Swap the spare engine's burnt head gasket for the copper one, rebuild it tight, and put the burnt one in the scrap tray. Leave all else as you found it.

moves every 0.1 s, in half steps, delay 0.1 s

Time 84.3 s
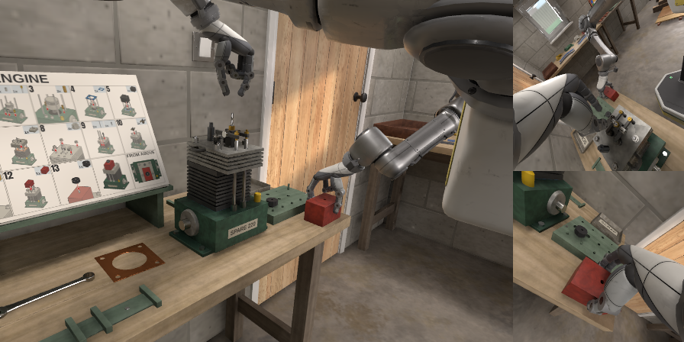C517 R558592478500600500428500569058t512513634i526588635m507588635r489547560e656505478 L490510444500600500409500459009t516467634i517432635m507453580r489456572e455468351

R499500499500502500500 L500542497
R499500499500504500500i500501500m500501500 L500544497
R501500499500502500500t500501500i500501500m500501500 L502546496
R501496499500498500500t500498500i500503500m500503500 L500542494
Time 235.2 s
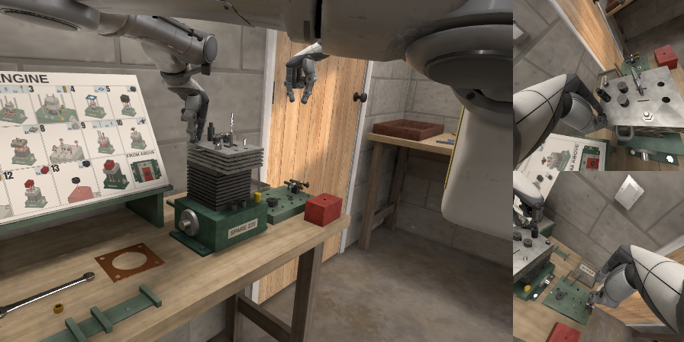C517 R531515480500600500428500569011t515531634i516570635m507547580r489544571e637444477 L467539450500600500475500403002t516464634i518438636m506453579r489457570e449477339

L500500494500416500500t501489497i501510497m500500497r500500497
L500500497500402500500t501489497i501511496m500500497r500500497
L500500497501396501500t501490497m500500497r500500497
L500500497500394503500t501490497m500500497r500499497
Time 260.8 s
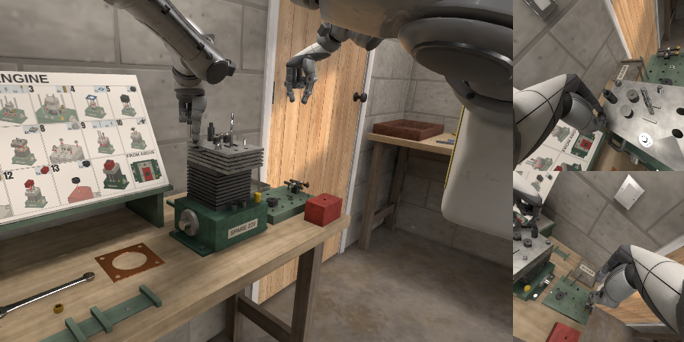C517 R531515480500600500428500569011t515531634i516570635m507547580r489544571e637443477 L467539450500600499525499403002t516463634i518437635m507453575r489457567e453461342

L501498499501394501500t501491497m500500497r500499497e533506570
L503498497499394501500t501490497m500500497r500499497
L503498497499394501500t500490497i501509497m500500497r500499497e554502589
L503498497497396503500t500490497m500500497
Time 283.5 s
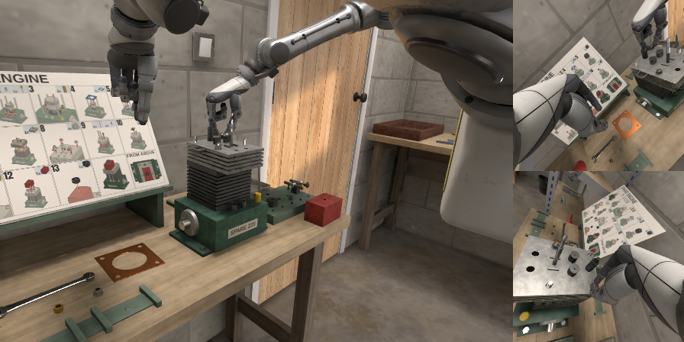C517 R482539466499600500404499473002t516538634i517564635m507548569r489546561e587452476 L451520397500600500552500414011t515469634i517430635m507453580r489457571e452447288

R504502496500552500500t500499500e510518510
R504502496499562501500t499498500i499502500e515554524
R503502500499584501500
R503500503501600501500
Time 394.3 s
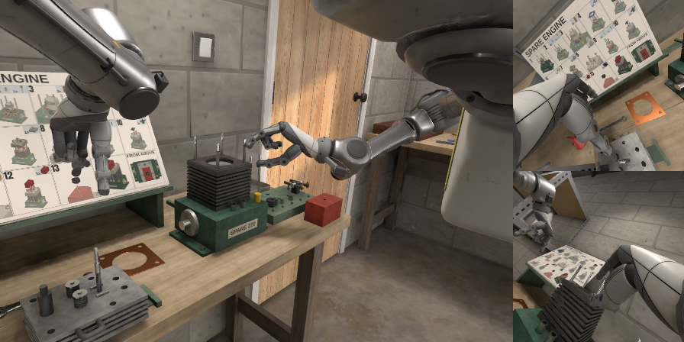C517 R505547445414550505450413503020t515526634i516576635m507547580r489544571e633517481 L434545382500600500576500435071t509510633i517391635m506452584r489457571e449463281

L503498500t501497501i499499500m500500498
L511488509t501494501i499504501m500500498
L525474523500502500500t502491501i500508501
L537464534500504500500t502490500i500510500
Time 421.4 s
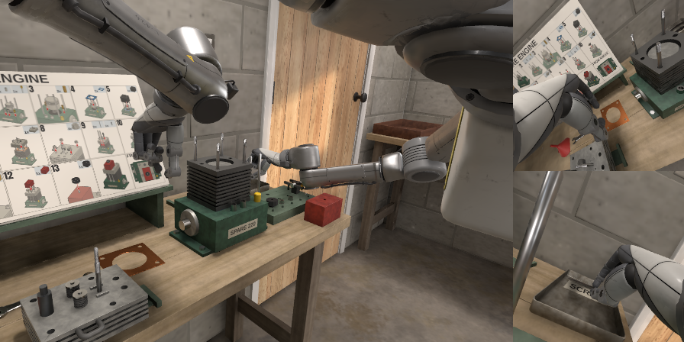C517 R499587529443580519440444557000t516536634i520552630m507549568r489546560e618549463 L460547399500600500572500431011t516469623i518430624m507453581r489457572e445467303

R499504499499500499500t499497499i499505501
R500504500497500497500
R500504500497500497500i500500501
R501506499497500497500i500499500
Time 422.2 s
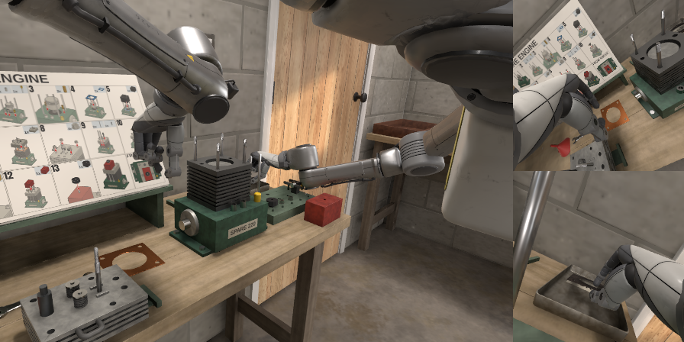C517 R499591530447583515438449560004t516532633i519556631m507549568r489546561e617545467 L460547399500600500572500431011t516469623i518430624m507453581r489457572e445467303

R501508501486500485500i499510502m500498508r500499506e479426548
R501510501484500483500t500499501i499506501r500499505e470420544
R501510501482500481500t500499500i499504501m500499504e461412543
R500510497481500480500m499500502r500499502e449408537
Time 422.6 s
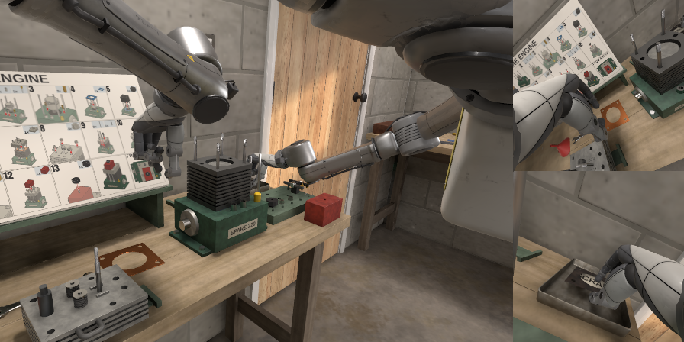C517 R499594529455589506433462564014t515528635i517570635m507547577r489544569e613532475 L460547399500600500572500431011t516469623i518430624m507453581r489457572e445467303

R503504500482500478500i500502500m499500502
R504502499484500480500t500499500
R506504495485498481500t500499500m500500501
R507502493486498483500
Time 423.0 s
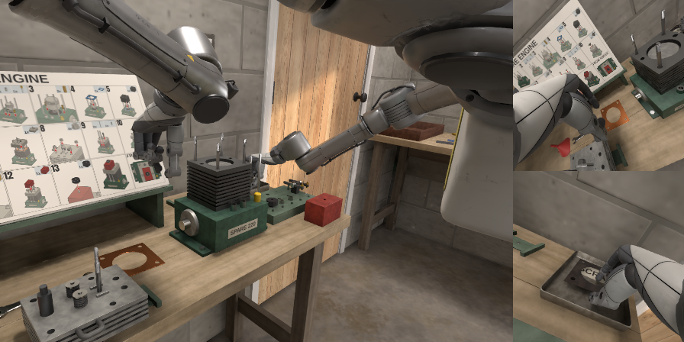C517 R499596529468594494430480568015t515529634i517572635m506547580r489543571e604514481 L460547399500600500572500431011t516469623i518430624m507453581r489457572e445467303

R507500493489500486500
R509500492490500490500
R510500490492500491500
R512498489t500501500
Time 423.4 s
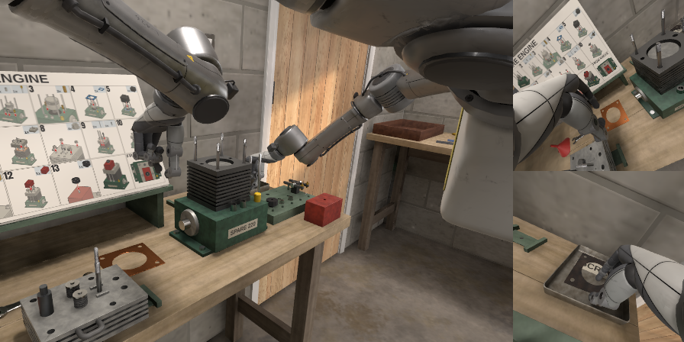C517 R501597528477596485428493569015t515528634i517573635m507547580r489543571e597504482 L460547399500600500572500431011t516469623i518430624m507453581r489457572e445467303

R509498492499500496500
R504498496
Rt500498500
Rt500499500
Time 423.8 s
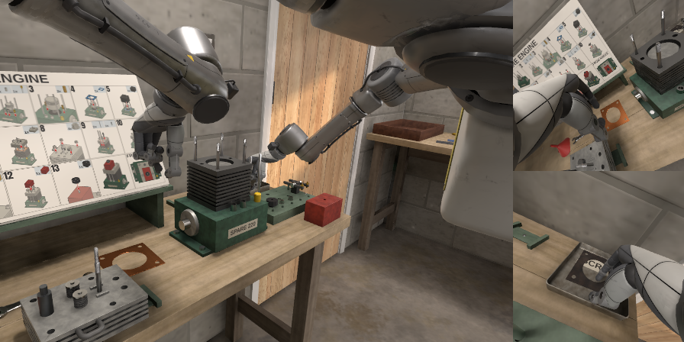C517 R502597526480597484428497569014t515530634i517573635m507547580r489543571e596501483 L460547399500600500572500431011t516469623i518430624m507453581r489457572e445467303

Rt500499500
Rt500499500
hold
Rt500498500
hold
R502498496
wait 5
Rt500498501
hold
hold
R501478499 L493518498
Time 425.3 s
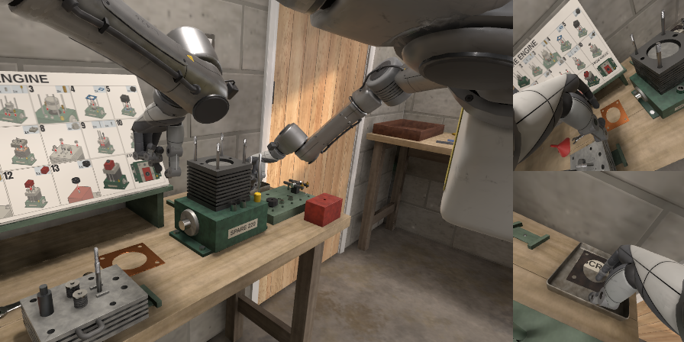C517 R502597526480597483428497569015t515529635i517573635m507547580r489543571e595500483 L460547399500600500572500431011t516469623i518430624m507453581r489457572e445467303

R501458499 L482542498501502499500
R501444499 L470568498504504496500
R503442494t500501499 L463582499506504497500
R506436494 L459592500506504497500e494560497
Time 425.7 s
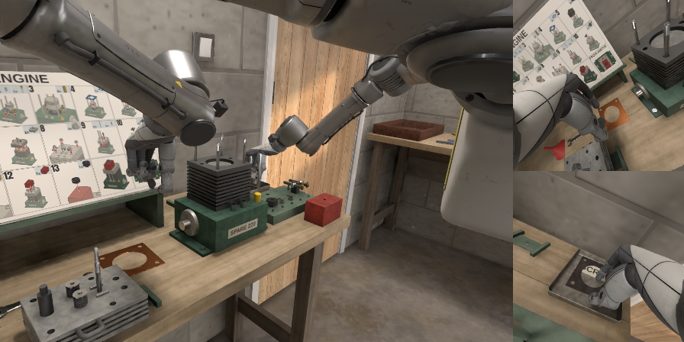C517 R502589526480597484428496569016t515527635i517573635m507547580r489543571e596494484 L456558399502600501571499429011t516469623i518430624m507453581r489457572e444472302

R509432492 L459594500507504496500
R515418486 L460592499507504496500
R519402479 L463584499506504497500
R523392478 L470566498506504497500
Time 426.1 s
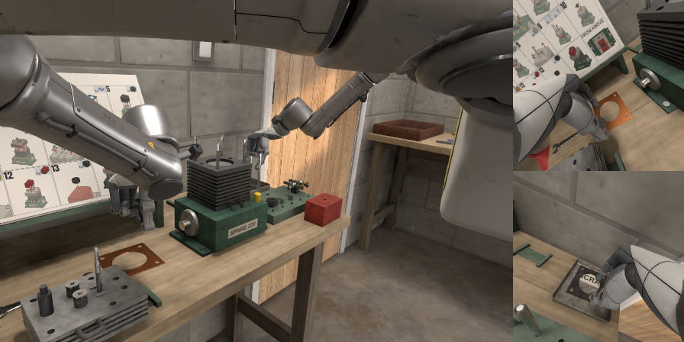C517 R504573524479597484428496569015t515528634i517573635m507547580r489543571e600479485 L447578400505600504569500427011t516469623i518430624m507453581r489457572e443485301

R526392475t500501500i499499500 L482546498e501532501
R528396468501498501500t500503500i500497500 L492522497
R532406461506498503500t501514497i502486497m500500498r500501498
R535420453515498507500t500501500i500499500m500500501r499500500
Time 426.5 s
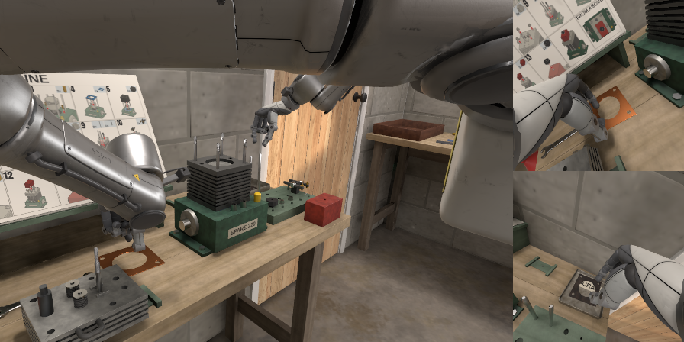C517 R509551518478596486428494569011t515531634i517570635m507547580r489543571e607458483 L444586400506600506568500426011t516469623i518430624m507453581r489457572e444492301

R535434447525496512500m500500501r500500501 L501498499
R537442440532494516500
R540446437533492518500
R540448432533494518500
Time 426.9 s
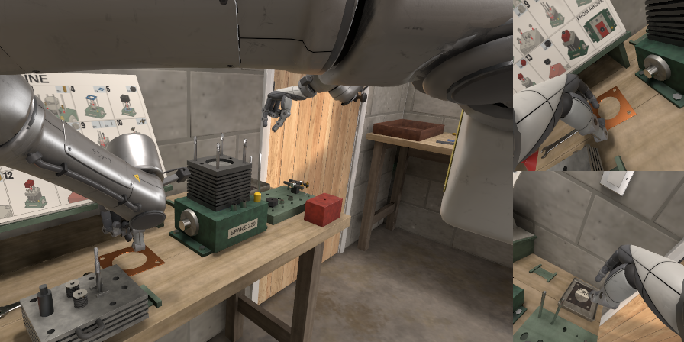C517 R516538508469595504428474564011t515531634i517570635m507547580r489543572e624452482 L444586400506600507568501426011t516469623i518430624m507453581r489457572e444492301

R539454427533494518500e568528499
R538464420533494518500e557538502
R535476415532494516500e540536504
R531490405525492518500e515532505
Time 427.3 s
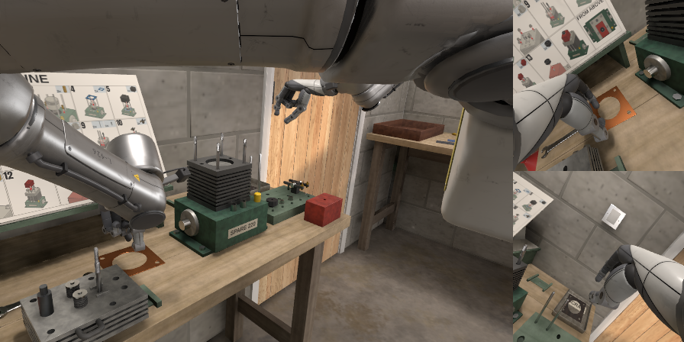C517 R524528493457587525430450552011t515531634i517570635m507547580r489544572e640457481 L444586400506600507568501426011t516469623i518430624m507453581r489457572e444492301

R526504396518490516500e497534508
R520522393511490514500e478542515
R514536393508490512500e456552520
R511546396505490511500e441564522
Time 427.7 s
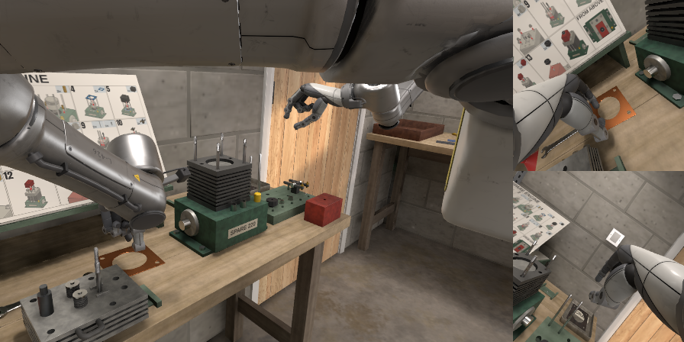C517 R529530472446578533434437541011t515531634i517570635m507547580r489544572e641464483 L444586400506600507568501426011t516469623i518430624m507453581r489457572e444492301

R510548394504492510500e429580521
R510548394504492510500e419588516
R510550394507492510500e416604510 Le500502503
R507552394507492510500e428632499
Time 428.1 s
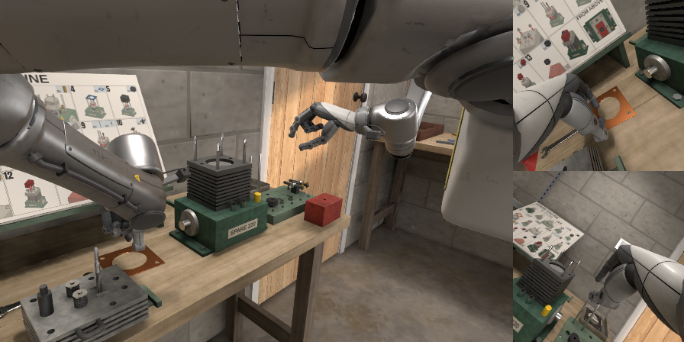C517 R531539451438572532437431534011t515531634i517570635m507547580r489544572e628479487 L444586400506600507568501426011t516469623i518430624m507453581r489457572e444492301

R503552395507492510500e437644488
R493556399504490510500e447646473
R477558406504490510500
R461560415500490506500
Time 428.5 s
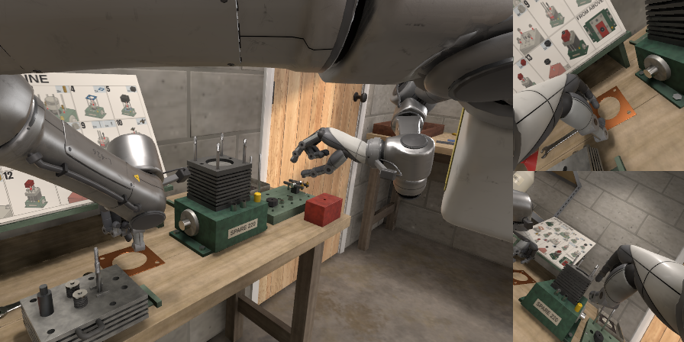C517 R530550429432566531440425528011t515531634i517570635m507547580r489544572e614508484 L444586400506600507568501426011t516469623i518430624m507453581r489457572e444493301

R447560426494490503500e429572460
R432560440492490500500e429548463
R425558450493490498500e433536464
R421558457493492498500e437530466
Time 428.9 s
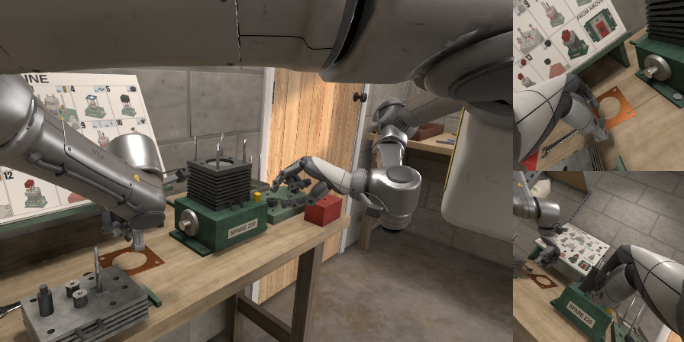C517 R517563415429566524440425526011t515531634i517570635m507547580r489544572e599526476 L444586400506600507568501426011t516469623i518430624m507453581r489457572e444492301

R419556458493492498500e442528464
R419556458493490498500e444526462
R419556458493490498500e446522460
R422554461493490498500e449520460
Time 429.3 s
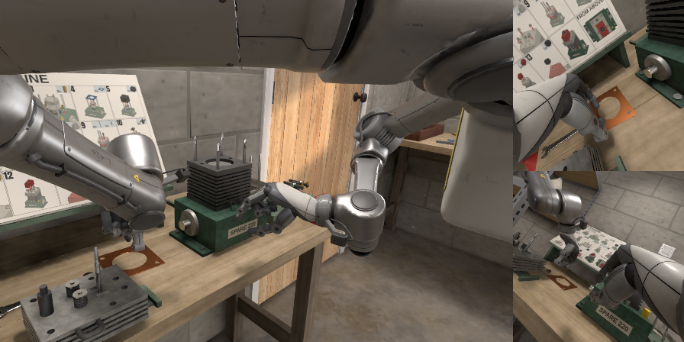C517 R499576405428567517437426526011t515531634i517570635m507547580r489544572e586533467 L444586400506600507568501426011t516469623i518430624m507453581r489457572e444492301

R427550464493492498500e453518462
R444540473493494498500e464514468
R462526481494494500500e477508478
R483512491497496500500e488502490
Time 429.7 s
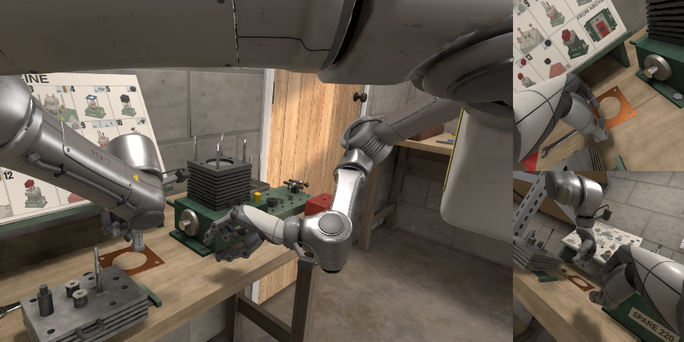C517 R485586398428568511436428526011t515531634i517570635m507547580r489544572e576538458 L443586400506600507568501426011t516469623i518430624m507453581r489457572e444492301

R496502498
R501498501
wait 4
R503498503 L503498503
hold
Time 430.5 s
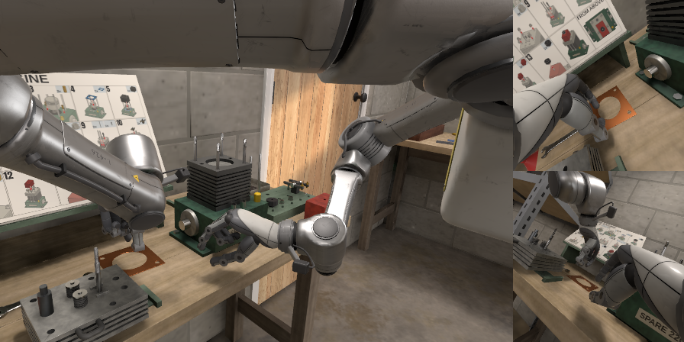C517 R483587397428569509435428526011t515531634i517570635m507547580r489544572e575538457 L443586400506600507568501426011t516469623i518430624m507453581r489457572e444492301

hold
hold
L507514502
L511532506
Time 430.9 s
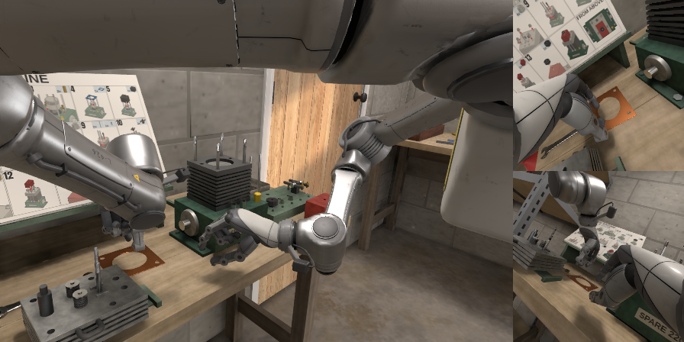C517 R483587398428569509435428526011t515531634i517570635m507547580r489544572e575538457 L443586400506600507568501426011t516469623i518430624m507453581r489457572e444493301

L512542510
L510544510
L511542509
L510538507
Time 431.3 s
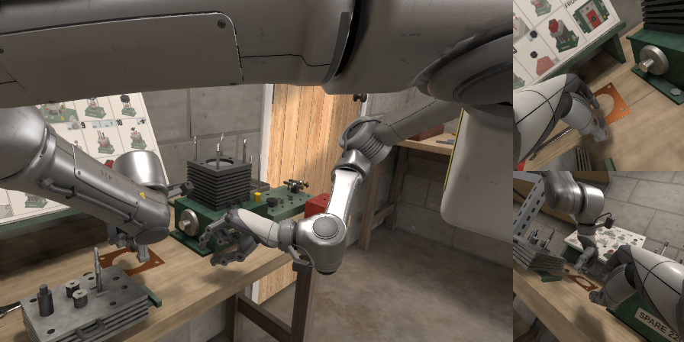C517 R483587398428569509435428526011t515531634i517570635m507547580r489544572e575538457 L445594402506600506568500426011t516469623i518430624m507453581r489457572e444500304

L508526506
L506518503e503512511
L504514502
L503514500
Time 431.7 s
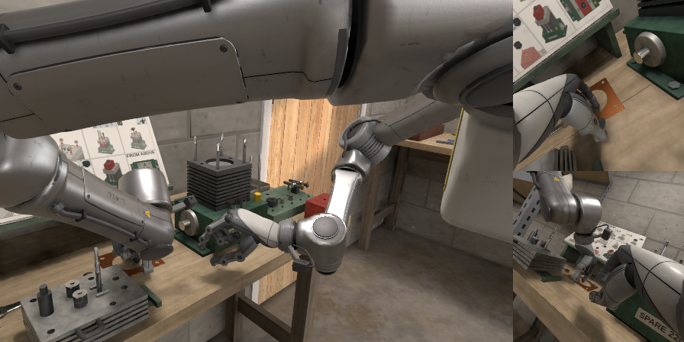C517 R483587398428569509435428526011t515531634i517570635m507547580r489544572e575538457 L446601403506600506568501426011t516469623i518430624m507453581r489457572e445505306

hold
Lt500499500
hold
hold
Lt500497500i500503501
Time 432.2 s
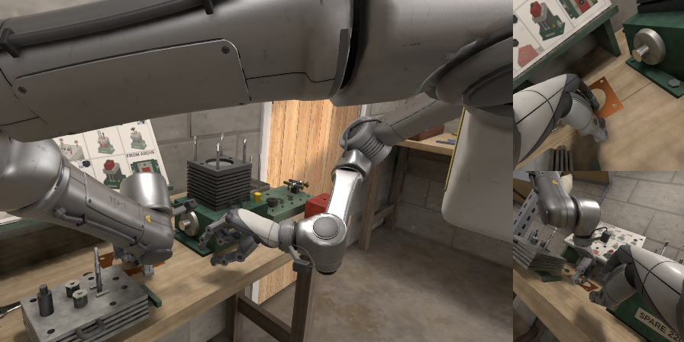C517 R483587398428569509435428526011t515531634i517570635m507547580r489544572e575538457 L446602403506600507568501426011t517469622i518430623m507453581r489457572e446506306

Lt501496500i501504501
L503506497t500499500
R503498500 Lt500501500i501504500
Li500504500
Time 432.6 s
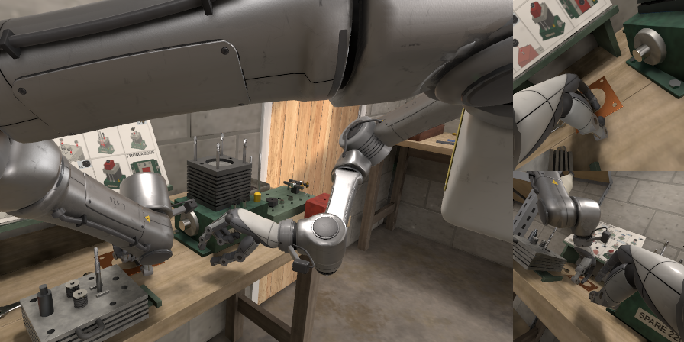C517 R483587398428569509435428526011t515531634i517570635m507547580r489544572e575538457 L446602403506600507568501426007t517466622i519433623m507453581r489457572e446506306

Li500504501
Li500503501
Lt500499500i499500500m500500499r500500499
Lt500495499i500502499m500500497r500500497
Lt500495499m500500496
Lt500496499r500500497
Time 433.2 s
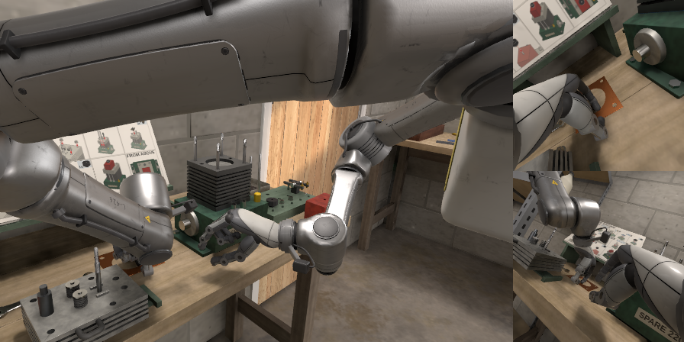C517 R483587398428569509435428526011t515531634i517570635m507547580r489544572e575538457 L446602403506600507568501426006t517467622i519436623m507453579r489456570e446506306

L503504497500502500500t500496499m500500497r500500497
Lt500496499m500500497r500500497
hold
L503504497497498500500t500496499m500500497r500500497
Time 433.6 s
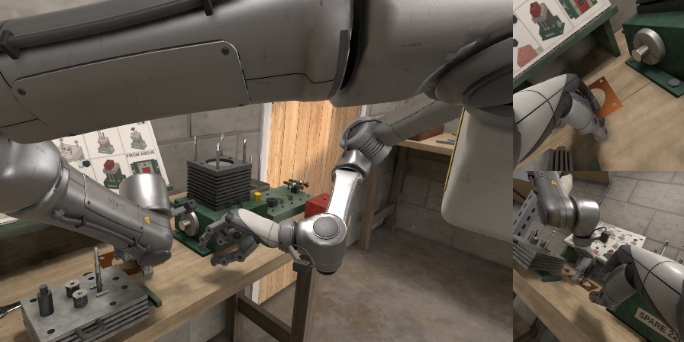C517 R483587398428569509435428526011t515531634i517570635m507547580r489544572e575538457 L446602403506600507567501426006t517466622i519436623m507453575r489456566e446506306

hold
L503504497500498500500t500496499m500500497r500499498
hold
Lt500496499m500499498r500499499
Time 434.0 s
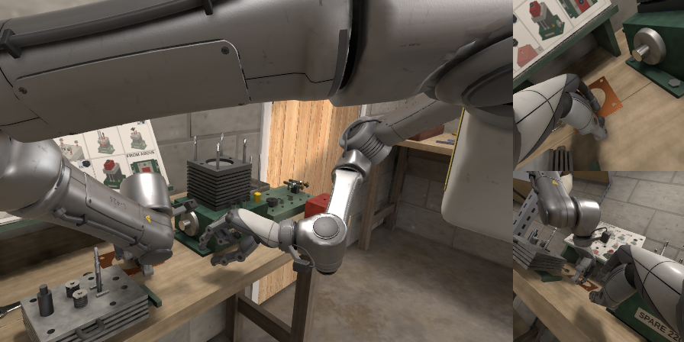C517 R483587398428569509435428526011t515531634i517570635m507547580r489544572e575538457 L446602403506600507568501427006t517466622i519436623m507453572r489456563e446506306

L503504497497500500500
L503500497496500498500t500496499r500499499
L501498499497500497500
L501496499496500496500
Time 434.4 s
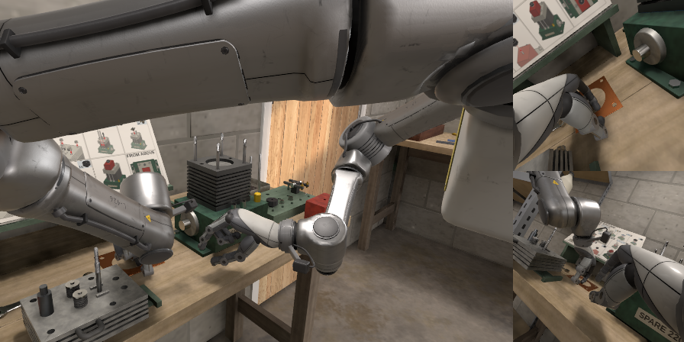C517 R483587398428569509435428526011t515531634i517570635m507547580r489544572e575538457 L446602403506600506568500427006t517466622i519436623m507452570r489455562e446506307

L504494496494500497500
L509492492493500496500
L513488488492500494500t500496499i501505498
L515484486493500493500t500497500
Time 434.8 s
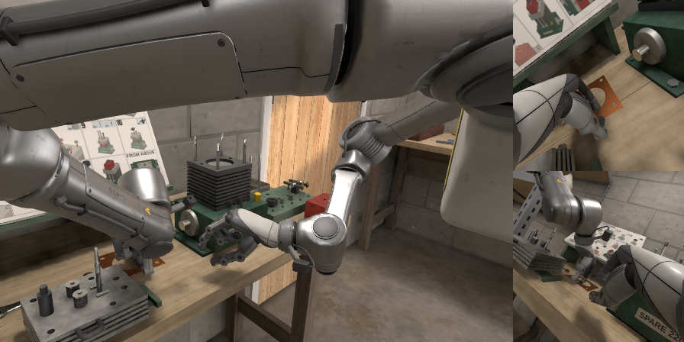C517 R483587398428569509435428526011t515531634i517570635m507547580r489544572e575538457 L447602402510599503568496427004t517464621i519437623m507452570r489454562e445503307

L515484486493500493500t500498500i500502500
L513488488492500494500t500501501i500498502m499501511r500502509
Lt500498501i500501502
Li500503501r500501507
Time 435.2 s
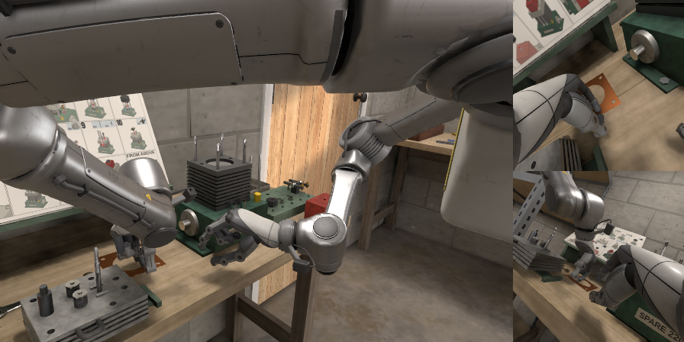C517 R483587398428569509435428526011t515531634i517570635m507547580r489544572e575538457 L450599399515599498568488427000t518462621i519439622m507453573r490455564e444498308

Lt501496501
Lt500500501i500499500
Lt499505500i499493500
L503498500500502500500t499508500i499490500
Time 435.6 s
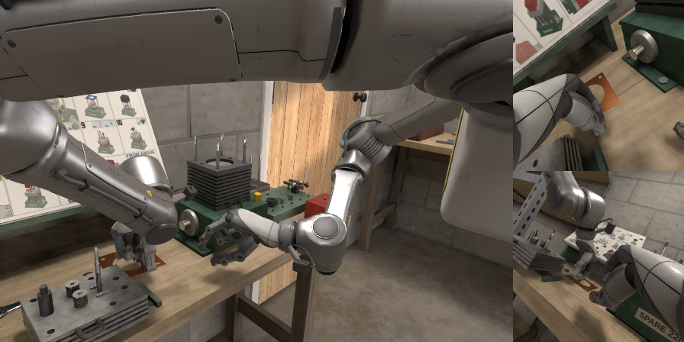C517 R483587398428569509435428526011t515531634i517570635m507547580r489544572e575538457 L450599399515599497567488427000t518459623i519441624m506453580r490456571e444498308

Lt499508499i499491500
hold
hold
hold
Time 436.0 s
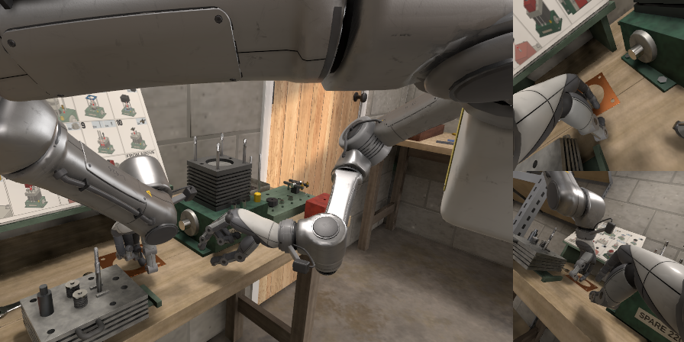C517 R483587398428569509435428526011t515531634i517570635m507547580r489544572e575538457 L450599399515599497567487427010t517468622i518430624m506453581r490456571e444498308

hold
L503498500501498501500
L498498504504498504500
L493500510508500509500
L490500512512500513500
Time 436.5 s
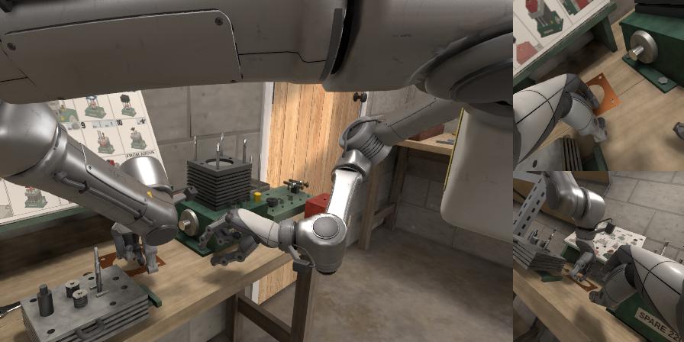C517 R483587398428569509435428526011t515531634i517570635m507547580r489544572e575538457 L450599399514599498568489427011t517469622i518430624m506453581r490456571e444499307

L488500514515500513500
L491504508512500510500
L496510504507500507500
L500512503
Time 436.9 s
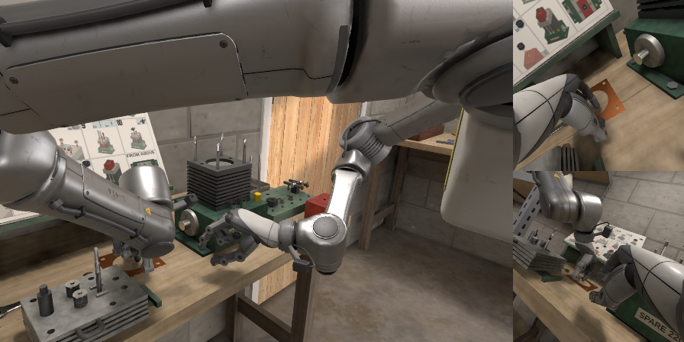C517 R483587398428569509435428526011t515531634i517570635m507547580r489544572e575538457 L447599402506600507568501427011t517469622i518430624m506453581r490456571e445505305

L503514503
L503510500
Lt500500501
L501504499
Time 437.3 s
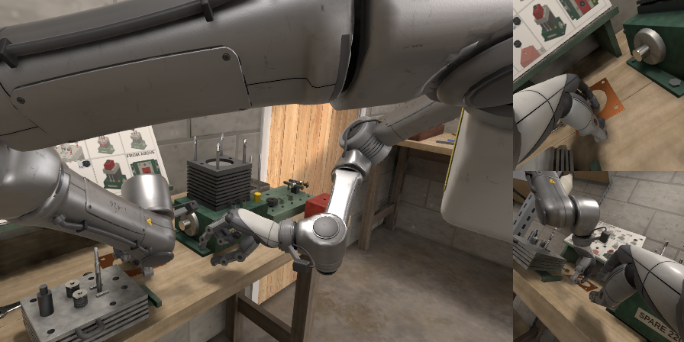C517 R483587398428569509435428526011t515531634i517570635m507547580r489544572e575538457 L446602403504600508568503427011t517468621i518430624m506453581r490456571e446508305

hold
Lt500502502
Lt500498501i500504500
Lt500497501i500505500
Li500505500
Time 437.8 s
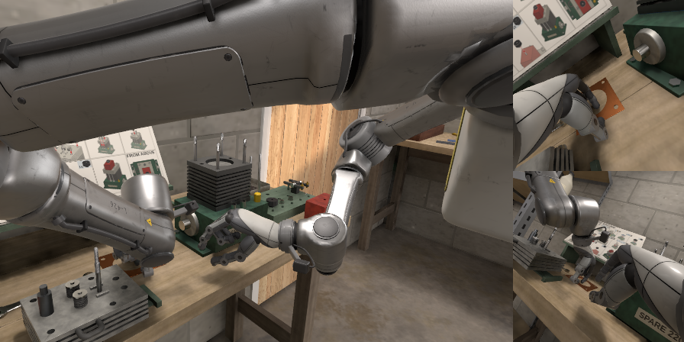C517 R483587398428569509435428526011t515531634i517570635m507547580r489544572e575538457 L446602403504600508568503427009t517467621i518432624m506453580r490456571e446508305

Lt500497501i500505500
Li500505500
Lt500497501i500505500
Lt501497501i501505500
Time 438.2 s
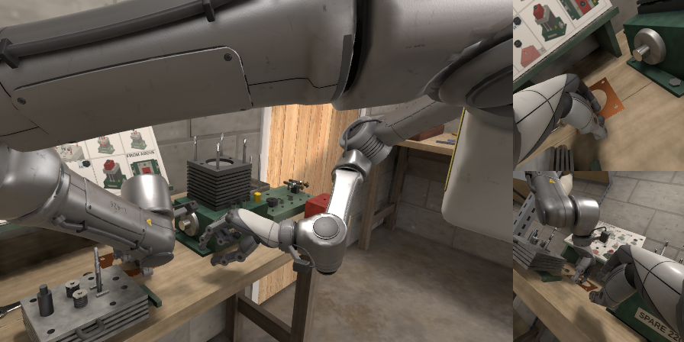C517 R483587398428569509435428526011t515531634i517570635m507547580r489544572e575538457 L446602403504600508568503427004t517465621i519437624m506453580r490456571e446508305

Li501505500
Lt501497501i501505500
Lt501497501i499500500
Lt500497501
